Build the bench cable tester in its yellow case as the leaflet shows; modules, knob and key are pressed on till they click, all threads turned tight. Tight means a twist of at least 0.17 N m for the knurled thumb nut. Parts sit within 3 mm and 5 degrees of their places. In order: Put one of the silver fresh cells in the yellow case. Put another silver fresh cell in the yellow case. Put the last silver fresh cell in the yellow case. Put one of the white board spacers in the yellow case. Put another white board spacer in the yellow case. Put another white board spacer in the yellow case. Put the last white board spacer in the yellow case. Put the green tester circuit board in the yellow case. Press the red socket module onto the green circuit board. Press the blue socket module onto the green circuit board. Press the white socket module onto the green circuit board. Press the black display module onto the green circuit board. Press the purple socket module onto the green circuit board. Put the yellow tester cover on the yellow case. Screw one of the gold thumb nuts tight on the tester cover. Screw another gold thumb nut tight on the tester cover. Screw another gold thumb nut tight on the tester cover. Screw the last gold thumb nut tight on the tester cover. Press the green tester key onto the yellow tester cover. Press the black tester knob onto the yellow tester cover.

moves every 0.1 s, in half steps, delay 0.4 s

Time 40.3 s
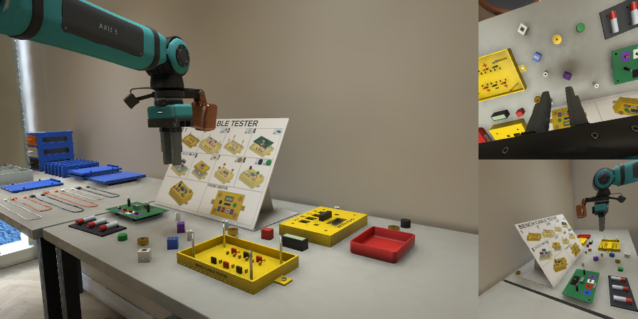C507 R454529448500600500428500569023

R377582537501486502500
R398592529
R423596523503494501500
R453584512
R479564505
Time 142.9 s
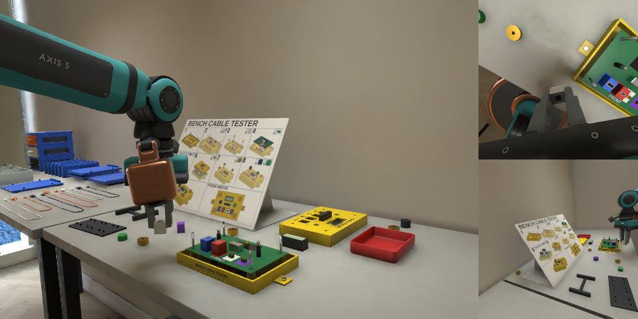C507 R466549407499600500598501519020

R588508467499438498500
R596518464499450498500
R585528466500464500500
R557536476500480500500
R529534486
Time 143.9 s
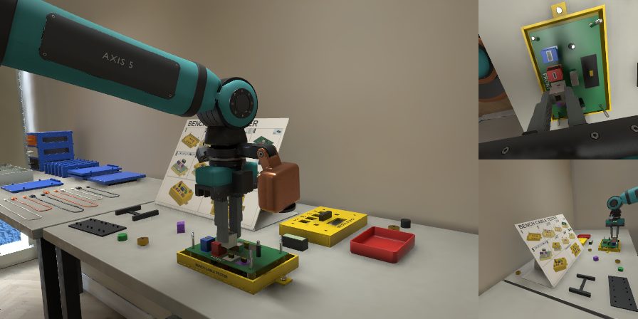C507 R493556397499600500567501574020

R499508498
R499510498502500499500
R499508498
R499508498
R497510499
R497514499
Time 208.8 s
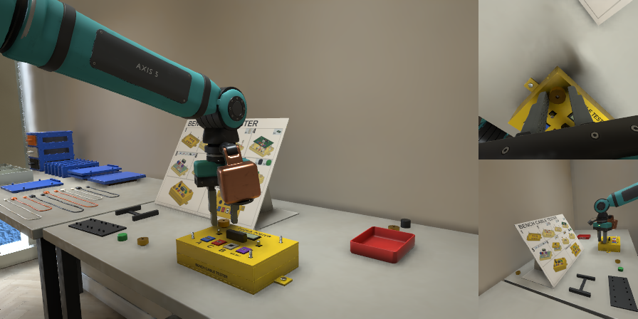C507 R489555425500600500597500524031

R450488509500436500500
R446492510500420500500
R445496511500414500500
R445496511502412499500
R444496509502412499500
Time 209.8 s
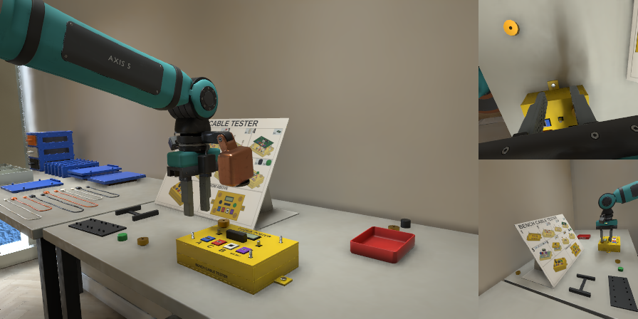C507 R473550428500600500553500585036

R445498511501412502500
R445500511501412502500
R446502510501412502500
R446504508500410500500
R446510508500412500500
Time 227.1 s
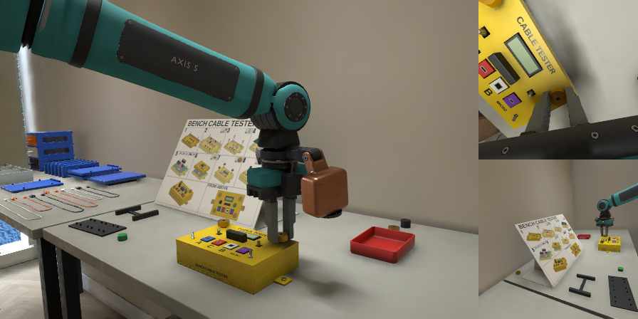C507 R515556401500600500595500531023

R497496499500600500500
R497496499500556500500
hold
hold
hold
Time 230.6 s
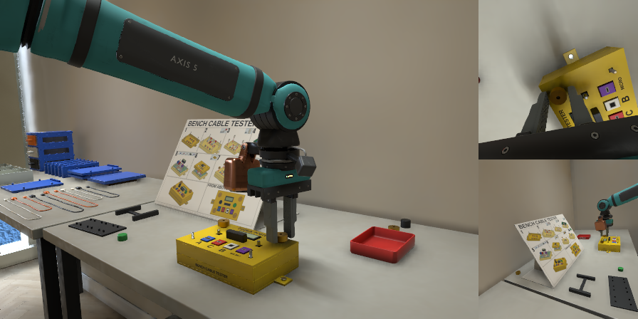C507 R515556401500600500431500427030

R500498500500384500500
R500496500499426498500
hold
hold
R497498499
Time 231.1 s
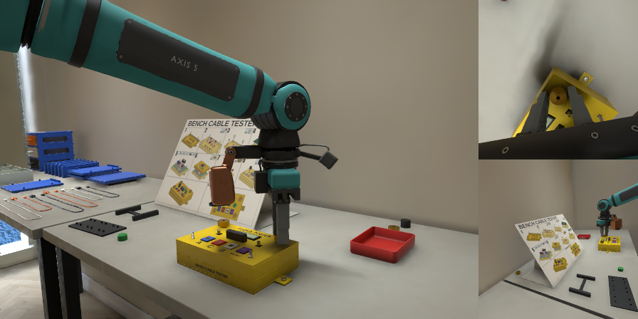C507 R515556401500600501523501403030

R497498499500500500500
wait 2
R497498499500516500485
R497498499500538500500
R497498499500576500500
R498498501500606500500
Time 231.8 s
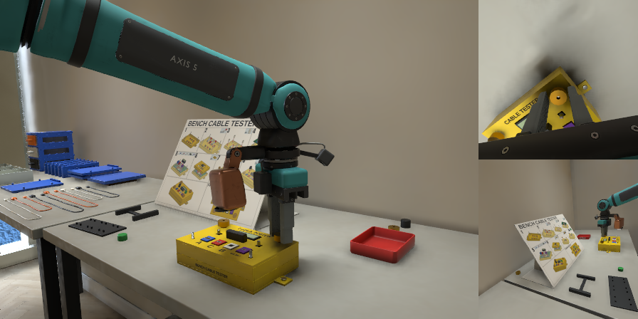C507 R515555401500600500537500407030

R498498501500628500500
R498498501501634502500
R498498501501636502500
R498498501500636500500
R498498501500638500500
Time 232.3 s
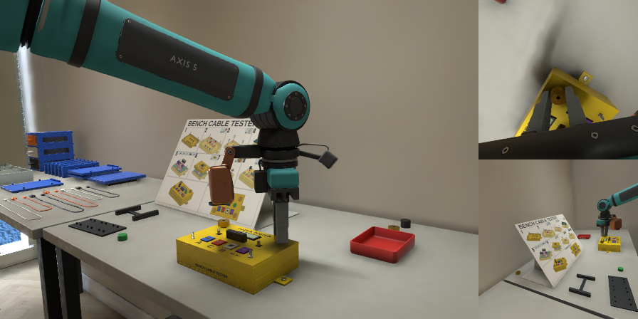C507 R515555401500600500483500401022

R498498501500638500500
R498498501502638499500
R498498501502636499500
R498498501502636499500
R498498501502636499500
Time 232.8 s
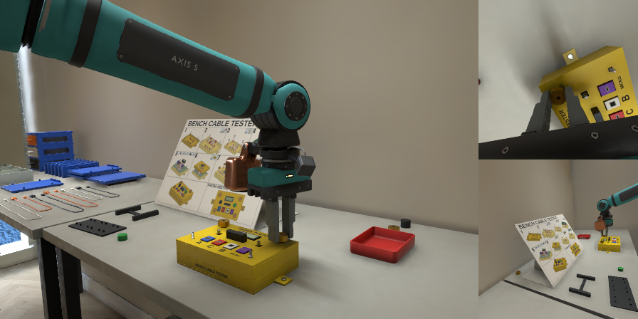C507 R515555401500600500407500462022

R498498501500636500500
R498498501500636500500
R500498500500638500500
R500498500500638500500
R500498500500638500500
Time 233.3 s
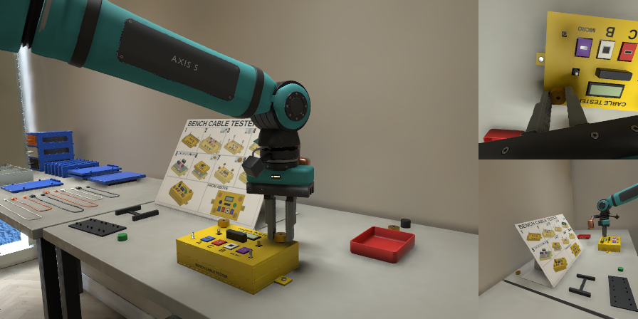C507 R515555401500600500425500566022

R498498501500636500500
R498498501500636500500
R498498501500636500500
R498498501500636500500
R498498501500638500500
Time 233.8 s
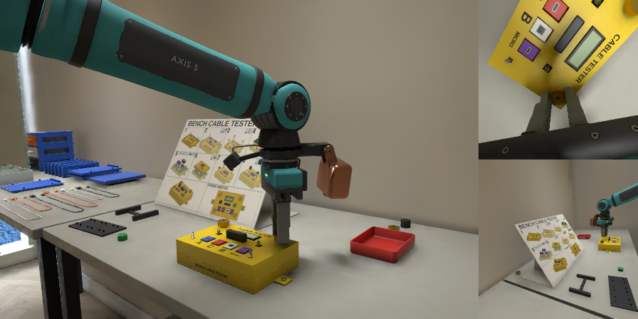C507 R515555401500600500516500599022

R500498500500638500500
R500498500500638500500
R500498500500636500500
R498498501500636500500
R498498501500636500500
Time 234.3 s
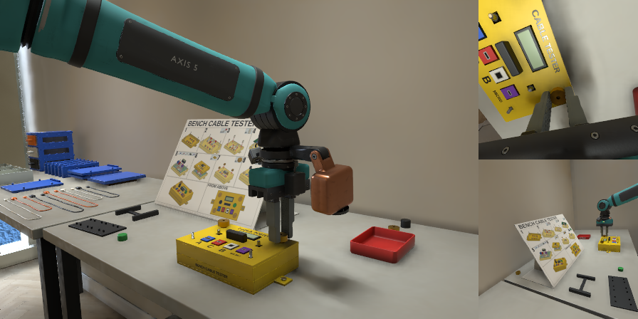C507 R515556401500600500588500548022

R498498501500636500500
R498498501500616500500
R498498501500574500500
hold
hold
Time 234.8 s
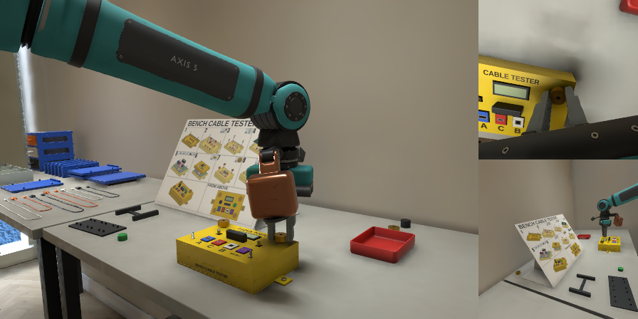C507 R515556401500600500587500451022

hold
R498498501500500500500
hold
hold
R498498501500482500510
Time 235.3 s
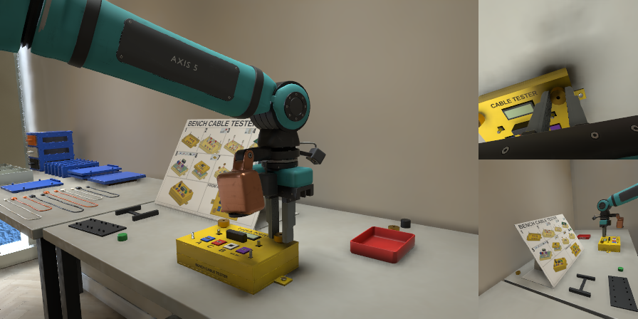C507 R515556401500600500566500425022

R498498501500462500509
R499498498500424500500
R499498498500394500500
R499498498500372500500
R497498499500364500500
R497498499500364500500
R497498499500364500500
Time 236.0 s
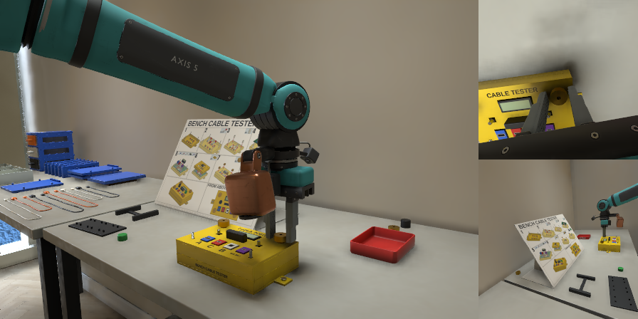C507 R515556401500600500588500453031

R498498501500364500500
R500498500502362499500
R499498498501362497500
R499496498501364497500
R497496499499364498500
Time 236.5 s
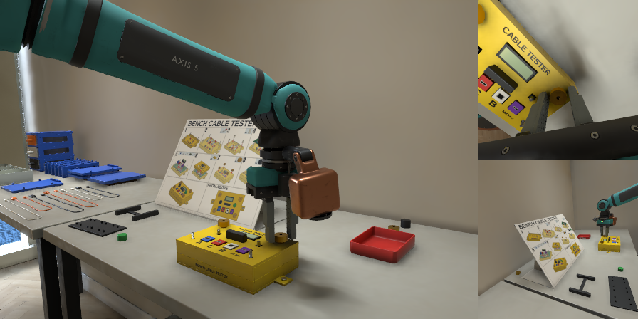C507 R515556401500600500582501558031

R497496499500364500500
R497498499500362500500
R497498499500364500500
R498498501500364500500
R498498501500364500500
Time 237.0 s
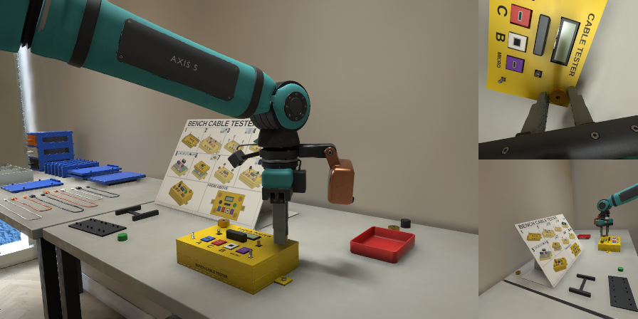C507 R515556401500600500504500600031

R500498500500362500500
R499498498502362499500
R499498498500364500500
R497498499500364500500
R497498499500364500500
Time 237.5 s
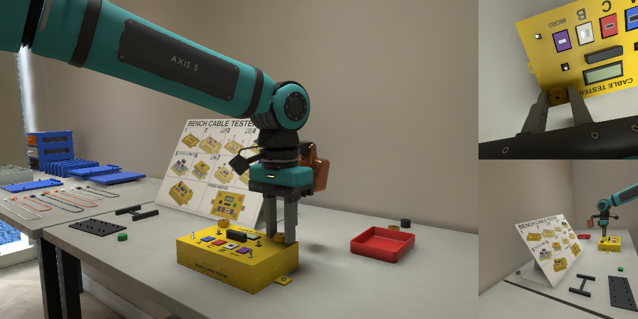C507 R515556401500600500418500557031

R497498499500364500500
R499496498500364500500
R500496500500364500500
R500496500500362500500
R497498499500362500500
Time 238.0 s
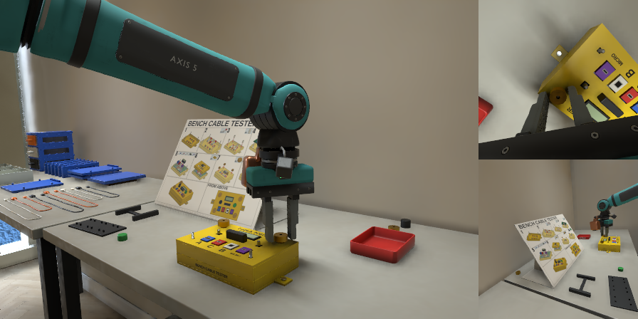C507 R515556401500600500408501460031

R497498499498364501500
R497498499498364501500
R500498500498384501500
R500498500500426500500
hold
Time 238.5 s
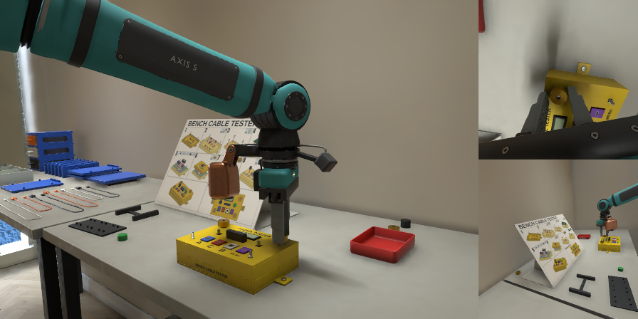C507 R515555401500600501485501401031

R497498499
hold
hold
R497498499500516500485
R500498500500538500500
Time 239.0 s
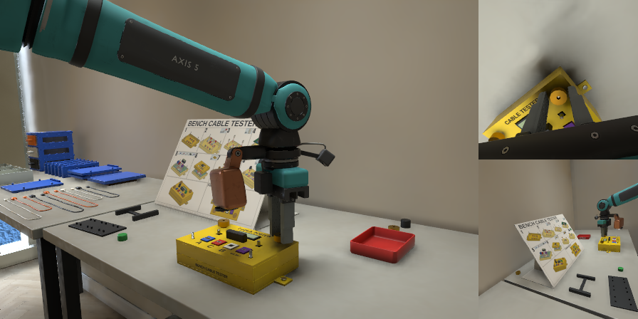C507 R515555401500600500537500407031

R500498500500574500500
R500498500500606500500
R500498500500628500500
R500498500500636500491
R500498500500638500500
R500498500500638500500
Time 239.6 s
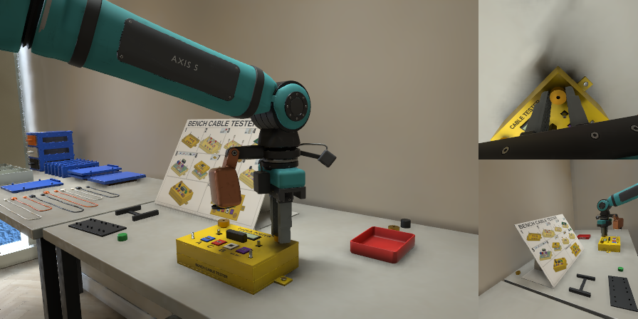C507 R515555401500600500503500400024

R498498501500638500500
R498498501500638500500
R498498501500638500500
R500498500500638500500
R499498498500638500500
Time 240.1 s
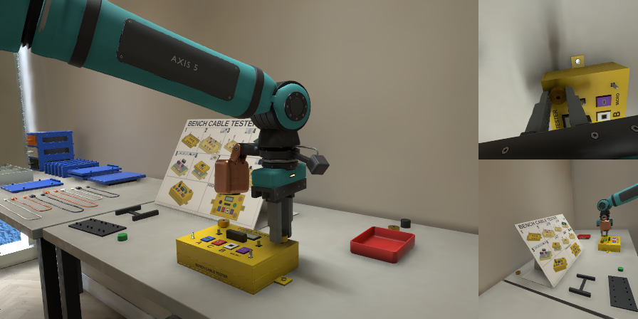C507 R515555401500600500423500436024

R500498500500636500500
R498498501500636500500
R498498501500636500500
R498498501500638500500
R498498501500638500500
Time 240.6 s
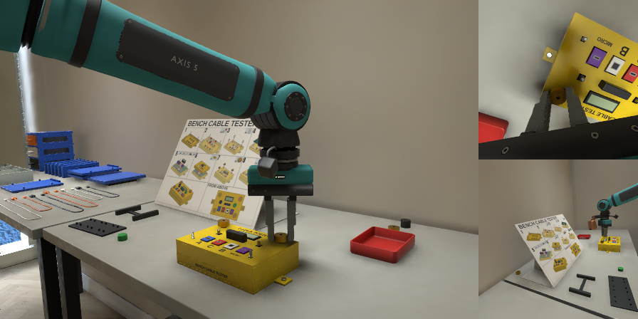C507 R515556401500600500405500531024

R498498501500638500500
R498498501500636500500
R498498501500636500500
R498498501500636500500
R498498501500638500500
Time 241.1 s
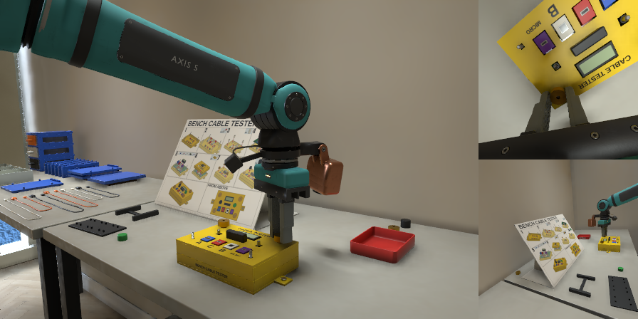C507 R515556401500600500476500597024

R498498501500638500500
R498498501500638500500
R498498501500636500500
R498498501500636500500
R498498501500636500500
